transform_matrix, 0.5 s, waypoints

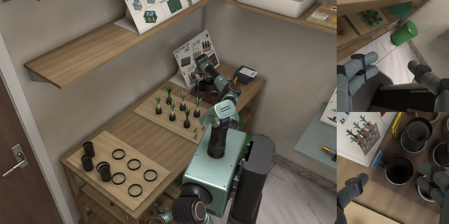R 382 -869 145, 10 -46 -88, -97 -23 1, 74, tips 0 -46 145, 12 45 147, -12 45 147. L 207 51 14, -8 -84 -53, -73 -31 60, 44, tips 0 31 145, 12 -30 147, -12 -30 147. Base. Camera -100 827 1409, 29 -68 -67, -92 -39 0
right matrix: 0.210 -0.972 0.105 0.382 -0.858 -0.234 -0.457 -0.869 0.469 0.006 -0.883 0.145; gripper: 0.074; thumb: 0.000 -0.046 0.145; index: 0.012 0.045 0.147; middle: -0.012 0.045 0.147
left matrix: 0.675 -0.734 -0.077 0.207 -0.437 -0.313 -0.843 0.051 0.595 0.603 -0.532 0.014; gripper: 0.044; thumb: 0.000 0.031 0.145; index: 0.012 -0.030 0.147; middle: -0.012 -0.030 0.147
base: 0.000 0.000 0.000

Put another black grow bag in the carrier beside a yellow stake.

right matrix: 0.456 -0.873 0.174 0.489 -0.787 -0.487 -0.379 -0.720 0.416 0.036 -0.909 0.183; gripper: 0.075
left matrix: 0.674 -0.734 -0.077 0.207 -0.437 -0.314 -0.843 0.051 0.595 0.602 -0.532 0.014; gripper: 0.045; thumb: 0.000 0.031 0.146; index: 0.012 -0.031 0.147; middle: -0.012 -0.031 0.147
